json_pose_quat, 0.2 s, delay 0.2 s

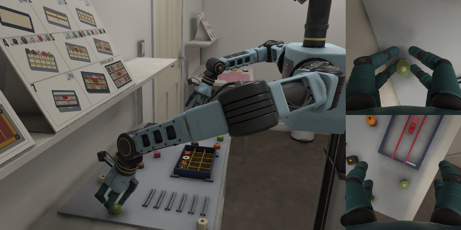R 462 -314 944, 38 18 -91, 42 -91 0, 112, tips 19 -66 131, 19 66 131, -19 66 131, -19 -66 131. L 584 334 862, 40 -13 -91, -32 -95 0, 14, tips 19 16 130, 19 -14 129, -19 -19 131, -19 20 131. Base. Camera 250 999 1364, 22 -92 -32, -97 -23 1
{"right": {"position": [0.462, -0.314, 0.944], "rotation": [0.047, -0.953, -0.210, -0.211], "gripper": 0.112, "thumb": [0.019, -0.066, 0.131], "index": [0.019, 0.066, 0.131], "middle": [-0.019, 0.066, 0.131], "ring": [-0.019, -0.066, 0.131]}, "left": {"position": [0.584, 0.334, 0.862], "rotation": [0.035, 0.963, -0.158, 0.213], "gripper": 0.014, "thumb": [0.019, 0.016, 0.130], "index": [0.019, -0.014, 0.129], "middle": [-0.019, -0.019, 0.131], "ring": [-0.019, 0.020, 0.131]}, "base": [0.000, 0.000, 0.000]}

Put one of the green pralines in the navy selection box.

{"left": {"position": [0.570, 0.291, 0.901], "rotation": [0.036, 0.963, -0.163, 0.213], "gripper": 0.021, "thumb": [0.019, 0.019, 0.131], "index": [0.019, -0.018, 0.132], "middle": [-0.019, -0.018, 0.131], "ring": [-0.019, 0.019, 0.131]}}
